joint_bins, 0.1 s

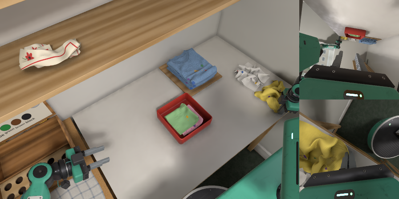R joints 113 117 -126 130 72 -84 -30, 283 -523 14, 1 1 -100, -73 68 0, 2. L joints 72 81 -78 105 156 -68 -87, 485 317 208, -4 -94 -35, 100 -4 0, 41. Torso joints 554. Base. Camera 134 279 938, 52 -26 -81, -53 -84 -7

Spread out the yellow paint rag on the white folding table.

130 129 131 129 130 124 128 0 128 128 128 128 128 128 128 95 128 128 128 128
